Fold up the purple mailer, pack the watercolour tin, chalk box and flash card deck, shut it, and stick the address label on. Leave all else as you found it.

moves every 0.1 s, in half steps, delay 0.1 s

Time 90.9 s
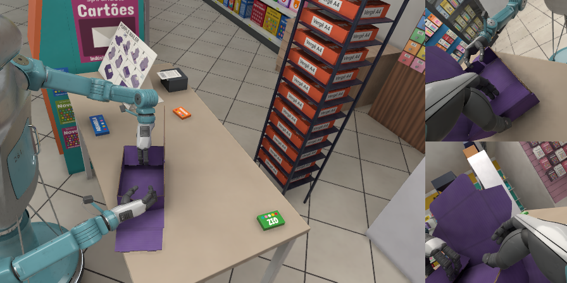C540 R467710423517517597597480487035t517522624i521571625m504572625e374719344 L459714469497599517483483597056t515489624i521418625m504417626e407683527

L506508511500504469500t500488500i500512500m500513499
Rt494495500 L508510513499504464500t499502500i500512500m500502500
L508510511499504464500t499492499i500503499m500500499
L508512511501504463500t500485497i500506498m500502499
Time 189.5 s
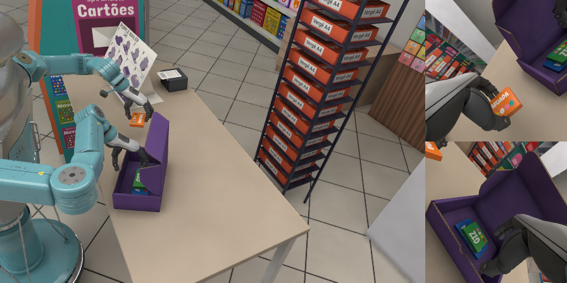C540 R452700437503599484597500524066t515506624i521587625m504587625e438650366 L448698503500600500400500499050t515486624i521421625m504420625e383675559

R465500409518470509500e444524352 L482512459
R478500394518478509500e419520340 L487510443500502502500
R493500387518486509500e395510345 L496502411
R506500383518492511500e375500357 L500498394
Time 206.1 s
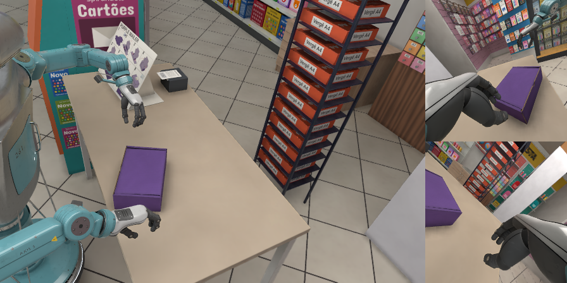C540 R475695374527595515583469546034t515522624i521571626m504571625e389649306 L446689486496594467416514552030t515475625i521431626m504431626e378666564

B504504520
B507506530
B510507540
B512509549
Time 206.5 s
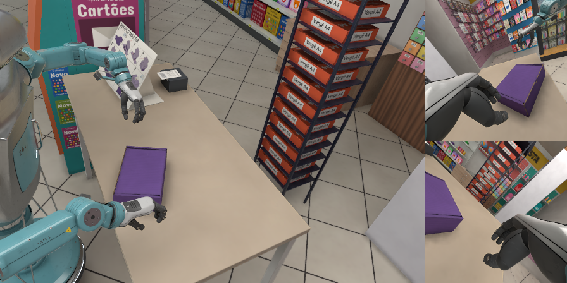C540 R479695384526595517580469551034t515522624i521571626m504571625e398649311 L444689493497594466413514547030t515475625i521431626m504431626e372666568

B513511556
B514512563
B516513569
B517514574
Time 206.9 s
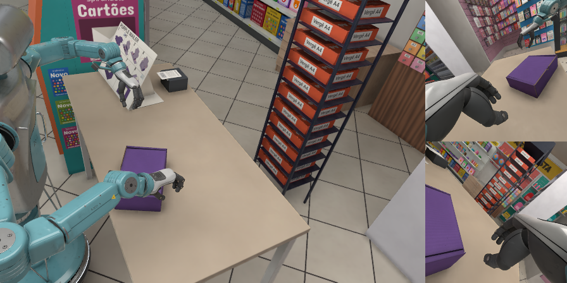C540 R490695415523595521571469564034t515522624i521571626m504571625e422649329 L437689517503594466406514532030t515475625i521431626m504431626e354666578

B517515577
B518516578
B518516579
B518515578
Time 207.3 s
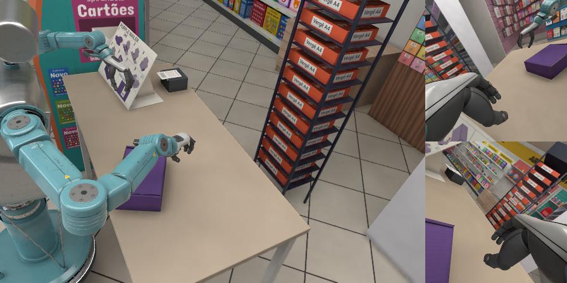C540 R497695460517595526554469578034t515522624i521571626m504571625e450649361 L422689547511594468402514510030t515475625i521431626m504431626e326666587

B517515576
B516514572
B515513567
B514511561
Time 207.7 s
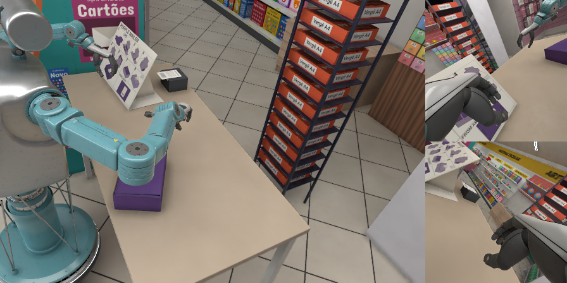C540 R492695505511595529535469589034t515522624i521571626m504571625e470649398 L399689573518594471402514487030t515475625i521431626m504431626e297666590

B513510554
B511509546
B508507536
B506505526
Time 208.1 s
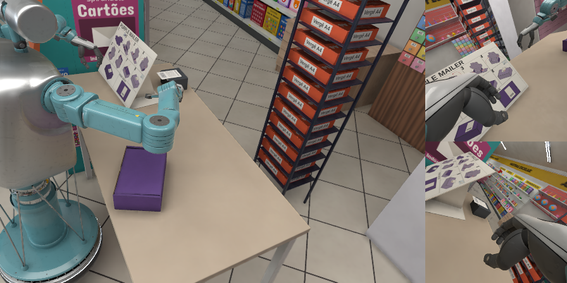C540 R483695537506595530519469593034t515522624i521571626m504571625e479649427 L380689588522594475406514470030t515475625i521431626m504431626e276666588

B504503517
hold
hold
hold
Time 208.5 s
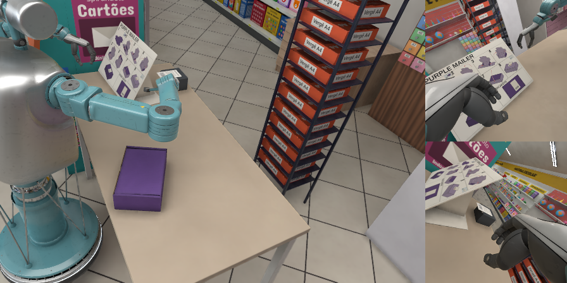C540 R478695547504595531514469594034t515522624i521571626m504571625e481649438 L372689592524594476407514465030t515475625i521431626m504431626e269666586

hold
hold
hold
hold
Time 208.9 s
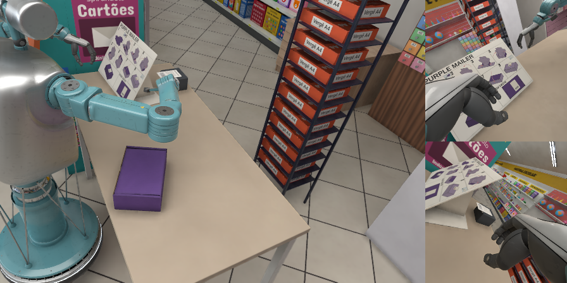C540 R479695547504595531514469594034t515522624i521571626m504571625e481649437 L373689592524594476407514465030t515475625i521431626m504431626e270666586

R498500502
R496504511502496502500
R489510529507488503500
R481516550511480504500
R473520570517476505500
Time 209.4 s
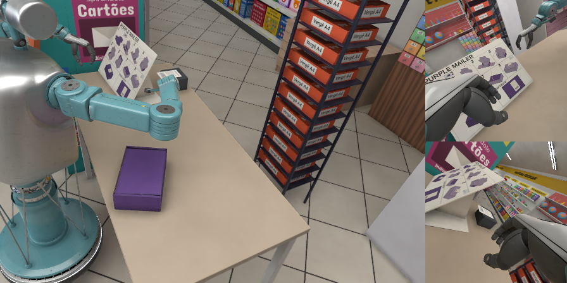C540 R477696551501594534509466594034t515522624i521571626m504571625e481649439 L373689592524594476407514465030t515475625i521431626m504431626e270666586

R467522586523474506500
R463526595530474507500e509526582
R462526601538476507500e503538589
R464526602542482506500e497546590
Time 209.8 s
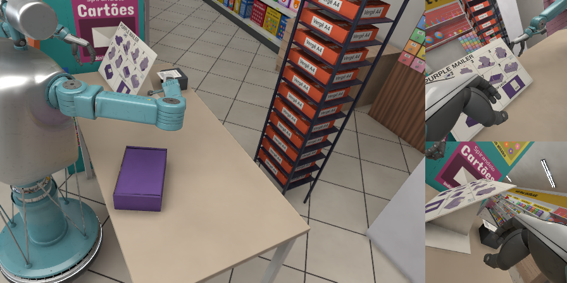C540 R469701570490586549494450586034t515522624i521571626m504571625e484652454 L373689592524594476407514465030t515475625i521431626m504431626e270666586

R470526599545490504500e488554590
R476526590545500502500e481560583
R484526576543508500500e475558574
R489524559536512499500e473554562
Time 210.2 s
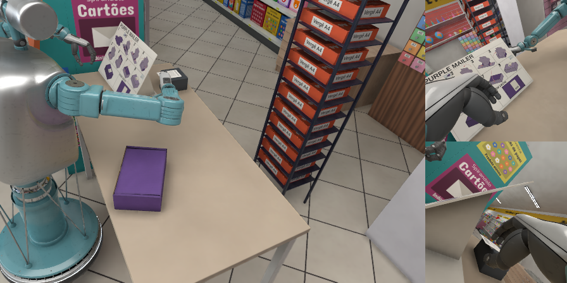C540 R463705591484567573491426566034t515522624i521571626m504571625e482662473 L373689592524594476407514465030t515475625i521431626m504431626e270666586

R492522544530512498500e474546548
R493516530522510500500e478536535
R497512517514508499500e486522521
R499504506
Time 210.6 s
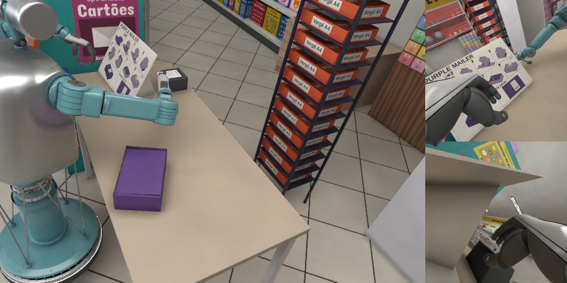C540 R462709599490552585495415552034t515522624i521571626m504571625e477672484 L373689592524594476407514465030t515475625i521431626m504431626e270666586

hold
hold
R497500519t500504500i500495500m500496500
R497500537i500494500
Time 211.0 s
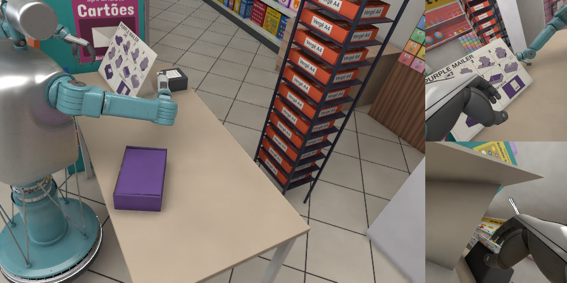C540 R462709600492550586495413550034t515522624i521571626m504571625e476673485 L373689592524594476407514465030t515475625i521431626m504431626e270666586

R494500546t500504500m500495500
R496502543t500503500
R496502543500502500500i500497499m500499500
R498502541t500500501i500499500m500499500
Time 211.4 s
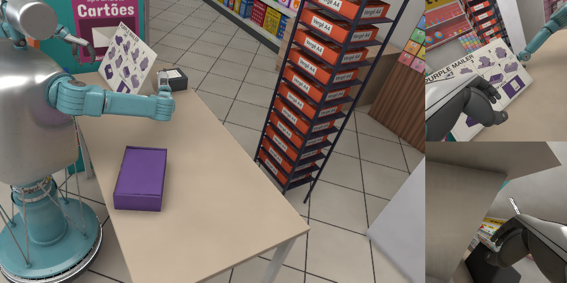C540 R461709609492550586495413550024t515527624i521565626m504566625e472674492 L373689592524594476407514465030t515475625i521431626m504431626e270666586

R497500527t500501500i500498500
Rt500506498i500496499m500497499
Rt500501500i500501500m500500501
Rm500501500
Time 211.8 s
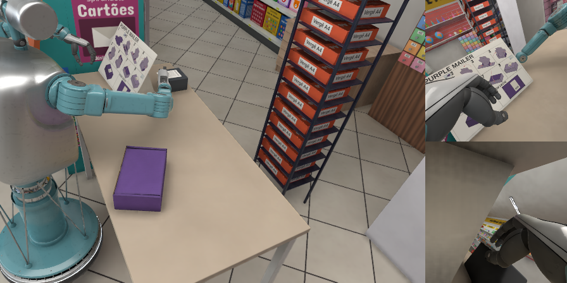C540 R460709614493550586496413550018t516530623i521562625m504564625e469675498 L373689592524594476407514465030t515475625i521431626m504431626e270666586

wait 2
Rt500503500i500497500m500497500
Rt500505500i500495500m500496500
Rt500505500i500495500m500496500
Rt500505500i500495500m500496500
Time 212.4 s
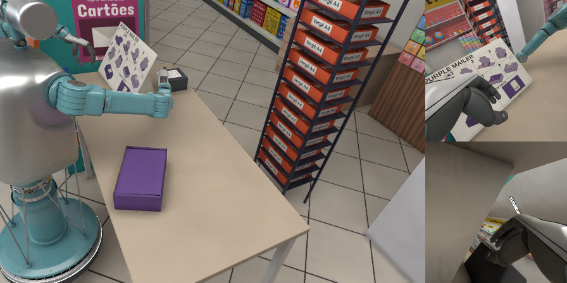C540 R460709614493550586496413550017t515530624i521562625m504563625e469675498 L373689592524594476407514465030t515475625i521431626m504431626e270666586

Rt500505500i500495500m500496500
Rt500504500i500495500m500496500
Rt500505500i500494500m500495500
Rt500505500i500494500m500495500
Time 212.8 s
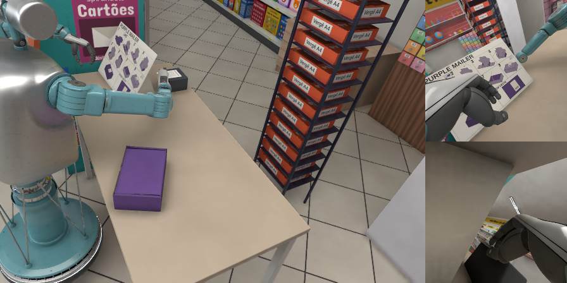C540 R460709614493550586496413550008t515536625i521557626m504559625e469675498 L373689592524594476407514465030t515475625i521431626m504431626e270666586

Rt500505500m500495500
Ri500498499m500499500
Rt500506498i499495498m500498499
Rt501512495i499491496m500497497
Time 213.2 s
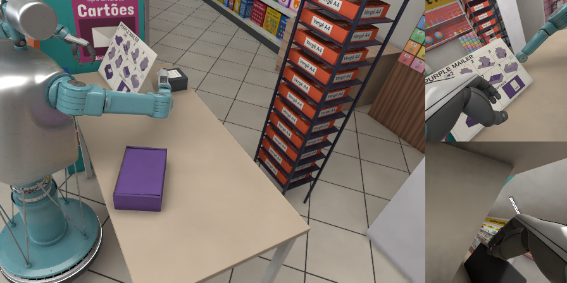C540 R460709614493550586496413550000t516539625i521552626m504555626e469675497 L373689592524594476407514465030t515475625i521431626m504431626e270666586

R502498502t501516493i499489495m500494497
R507480503
R511458504i499490496
R522438506e515462495
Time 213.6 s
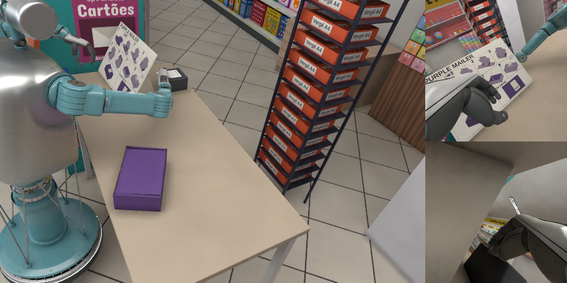C540 R461708614492550586496413550000t516541624i521551625m504554625e469674497 L373689592524594476407514465030t515475625i521431626m504431626e269666586

R528430507
R536426509i499489496
R544428506
R549436479
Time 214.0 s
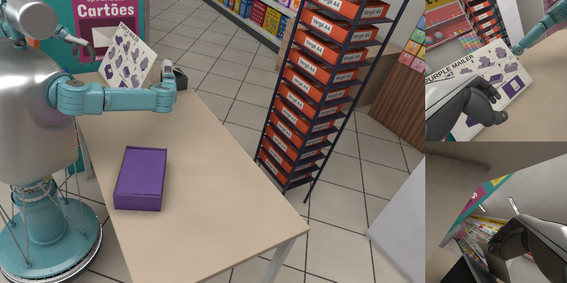C540 R466694616493550586496413550000t515541624i522551625m504554625e472666496 L373689592524594476407514465030t515475625i521431626m504431626e269666586

R547450446
R541468417e540468419
R536482402
R533490394
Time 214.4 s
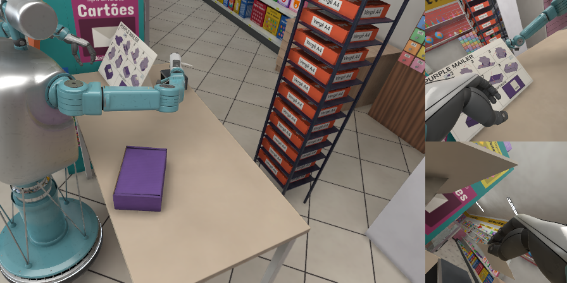C540 R476684606493550586496413550000t516541624i523550625m504554625e479658486 L373689592524594476407514465030t515475625i521431626m504431626e269666586

R531490392
R522490390500498502500
R510490390503496504500
R492492392505496507500
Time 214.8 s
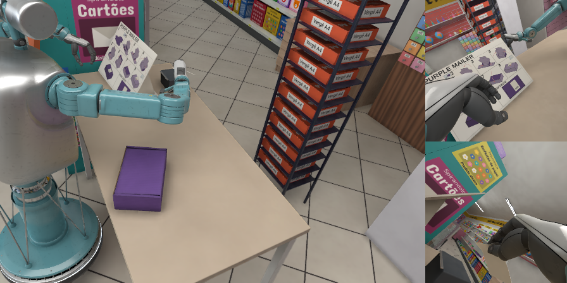C540 R482681584493550586496413550000t516541624i523550625m504554625e484655464 L373689592524594476407514465030t515475625i521431626m504431626e269666586

R472494395508494511500
R449496404511494514500
R431498413513492516500
R418498424514490518500
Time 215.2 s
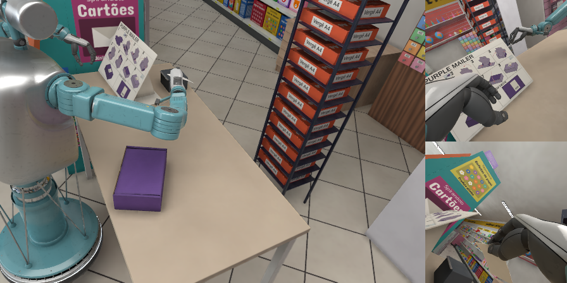C540 R477679562487544589501411545000t516541624i523550625m504554625e482655443 L373689592524594476407514465030t515475625i521431626m504431626e269666586

R414500431514490518500
R410500433514492518500
R415500439514492518500
R446500461508494513500
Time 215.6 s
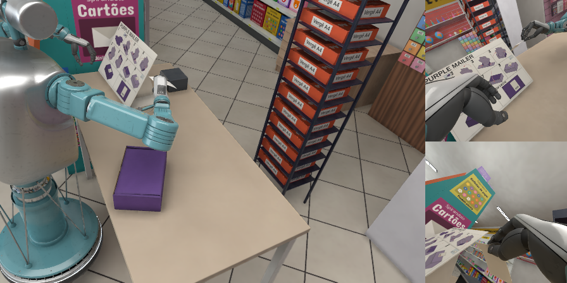C540 R461679548478535591509408537000t515541624i523550625m504554625e479655432 L373689592524594476407514465030t515475625i521431626m504431626e269666586

R479502486
hold
hold
hold
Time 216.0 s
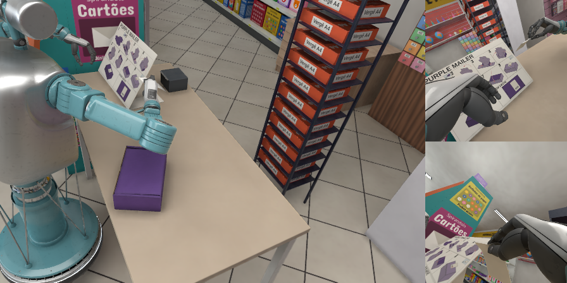C540 R452678542473529592514407533000t515541624i523550625m504554625e478655429 L373689592524594476407514465030t515475625i521431626m504431626e269666586

B499500498
B498500491
B496499481
R500500500t502514495i497489495m501495498 B493499470
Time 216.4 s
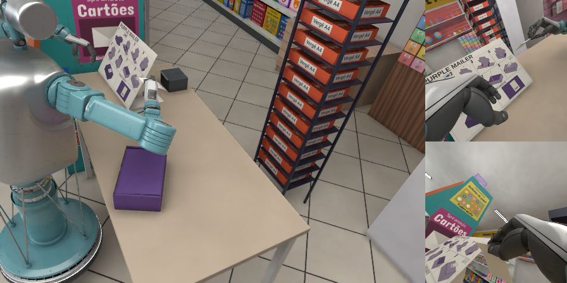C540 R452678540474529592514407533000t515541624i523550625m504554625e477655428 L374689591523594476407514466030t515475625i521431626m504431626e271666586

B491499461
B489499452
B488499444
B486498437
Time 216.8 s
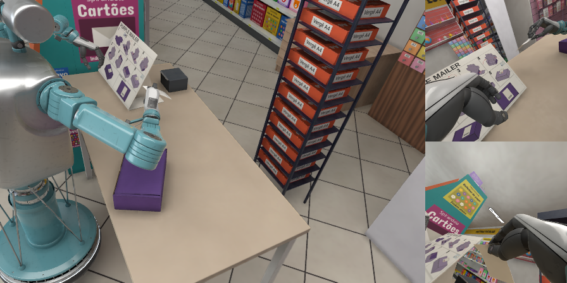C540 R458678524485529595518407531000t515541624i520550625m504553625e470655410 L386689584520594473404514477030t515475625i521431626m504431626e283666591

B485498432
B483499427
B483499424
B482499422
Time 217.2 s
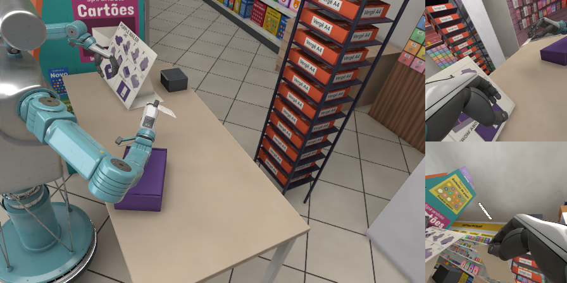C540 R464678494504529596524407527000t515541624i520550625m504553625e452655379 L406689566514594470401514497030t515475625i521431626m504431626e306666595

B482498420
B482498420
B483499423
B484499426
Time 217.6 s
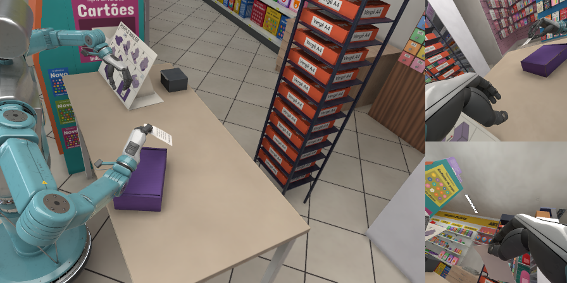C540 R463678457527529592530407520000t515541624i520550625m504553625e424655349 L424689542507594467403514521030t515475625i521431626m504431626e334666593

B484499431
Rt503515494i500490496 B485498436
B487498443
B489499450
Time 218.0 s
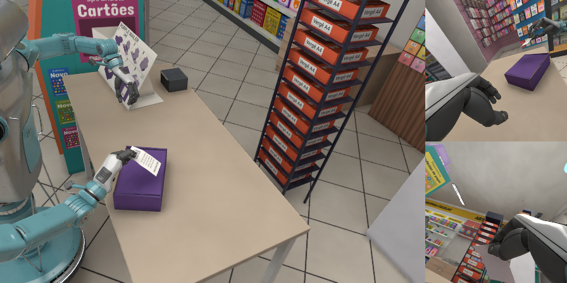C540 R454678426546529584533407513000t515541624i520550625m504553625e393655328 L434689517499594466410514541030t515475625i521431626m504431626e357666586

B491499459
B493499468
B495499478
B497500487
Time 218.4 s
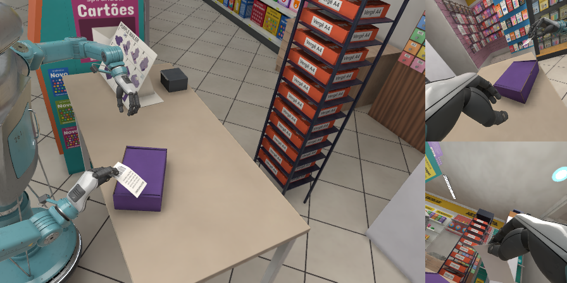C540 R446678408557529577535407509000t515541624i521551625m504553625e372655319 L438689501495594467416514553030t515475625i521431626m504431626e371666580

hold
hold
hold
hold
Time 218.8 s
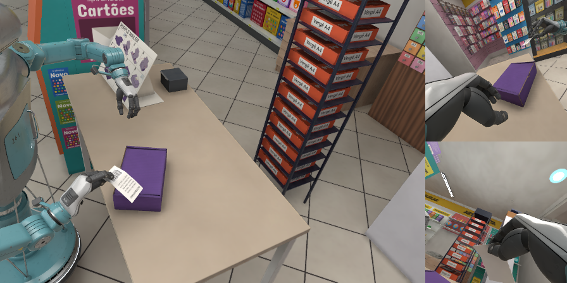C540 R444678405559529576535407508000t515541624i521551625m504553625e369655318 L438689498494594467417514554030t515475625i521431626m504431626e373666579

hold
R515502526501492506500
R530504551501484514500
R537504564501482516500
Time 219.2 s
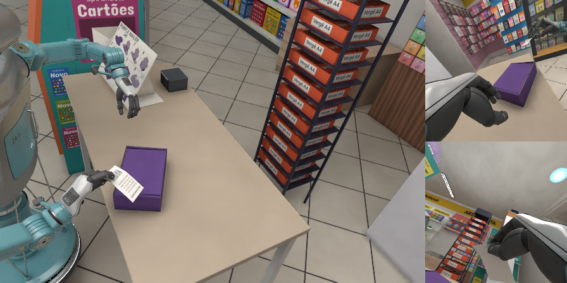C540 R445679407557529577536407509000t515541624i521551625m504553625e371656319 L438689498495594467417514554030t515475625i521431626m504431626e373666579

R534504563501482516500
R534502561501482516500
R536504562501482518500
R536504562501482518500
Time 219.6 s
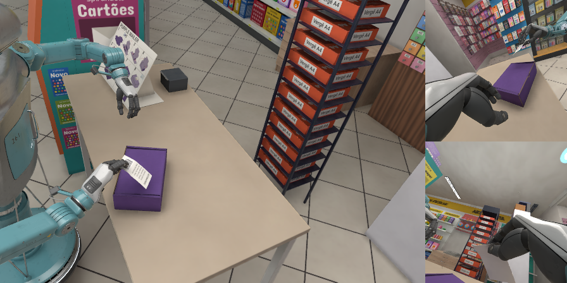C540 R451680419544534583544411513000t515541624i521551625m504553625e384659324 L438689498494594467417514554030t515475625i521431626m504431626e373666579

R536506560501482516500e564500539 L507500497502500500500
R526516550502486512500 L538506475511506496500
R517528537502490510500 L574512449521512492500
R506538519501494506500 L593514434526514489500
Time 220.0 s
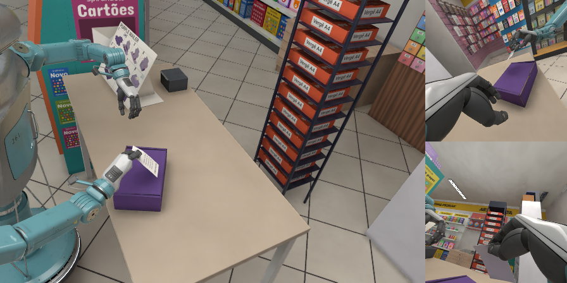C540 R458681432528537589553417519000t515541624i521551625m504553625e397660331 L439689498495595468418514555030t515475625i521431626m504431626e377667576

R493540505 L593514434528514487500
R484538501 L589514430528514489500
R482538499 L583512423525514491500
R479538498 L564508409519514494500
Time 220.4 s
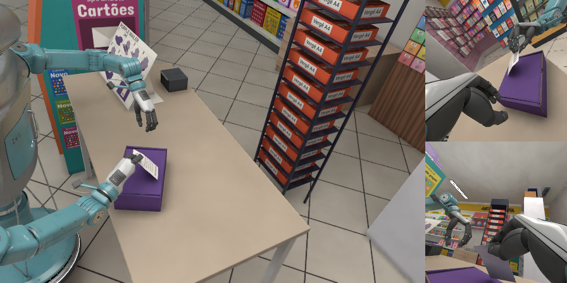C540 R458689436523537590555419520000t515541624i521551625m504553625e399663334 L460692484500599489426507566030t515475625i521431626m504431626e398667558

R479536498 L542504397514514499500e560476397
R484532499 L526502387511514504500e551474393
R488530500 L519502384509514504500e542474388
R490530500 L517502385507514505500
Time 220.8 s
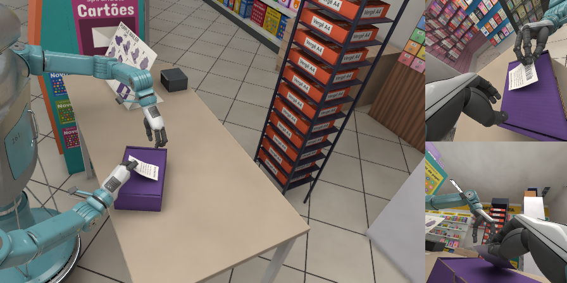C540 R454697436523537590555419520000t515541624i521551625m504553625e398667334 L470693463499600500433499574030t515475625i521431626m504431626e412663536

R492526500 L517500393507512505500
R496516501 L510500433505508503500
L503500475
hold
